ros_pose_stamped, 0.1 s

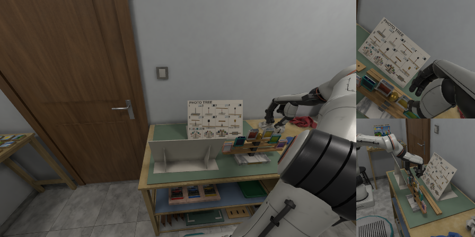R 495 -400 286, 5 1 -100, 100 6 5, 19, tips 21 46 176, 34 87 178, 9 87 177, -14 57 94, -31 55 84. Base. Camera 30 146 636, 84 -8 -53, -9 -100 0
pose: {position: {x: 0.4950, y: -0.3995, z: 0.2862}, orientation: {x: 0.685, y: 0.728, z: 0.021, w: 0.015}}
gripper: {position: 0.0195}
thumb: {thumb_x: 0.0212, thumb_y: 0.0460, thumb_z: 0.1763}
index: {index_x: 0.0340, index_y: 0.0867, index_z: 0.1775}
middle: {middle_x: 0.0085, middle_y: 0.0867, middle_z: 0.1773}
ring: {ring_x: -0.0139, ring_y: 0.0573, ring_z: 0.0939}
little: {little_x: -0.0305, little_y: 0.0554, little_z: 0.0842}
base: {forward: 0.0000, left: 0.0000, turn_left: 0.000}

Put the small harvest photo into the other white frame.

pose: {position: {x: 0.4746, y: -0.3828, z: 0.3122}, orientation: {x: 0.685, y: 0.728, z: 0.021, w: 0.015}}
gripper: {position: 0.0433}
thumb: {thumb_x: 0.0212, thumb_y: 0.0325, thumb_z: 0.1763}
index: {index_x: 0.0340, index_y: 0.1002, index_z: 0.1775}
middle: {middle_x: 0.0086, middle_y: 0.1003, middle_z: 0.1773}
ring: {ring_x: -0.0140, ring_y: 0.0573, ring_z: 0.0934}
little: {little_x: -0.0303, little_y: 0.0555, little_z: 0.0850}
